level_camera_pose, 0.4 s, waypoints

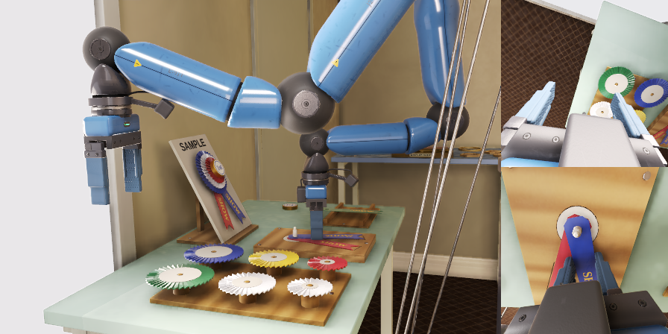R 152 340 1225, 0 100 0, 12 0 99, 35. L -222 147 821, 0 100 0, 27 0 96, 94. Base. Camera 375, 0 14 99, 100 4 0
R538585556500600500512500599035 L444537455500600500527500596094 B500500500

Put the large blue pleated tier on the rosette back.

R538585556500600500512500599046
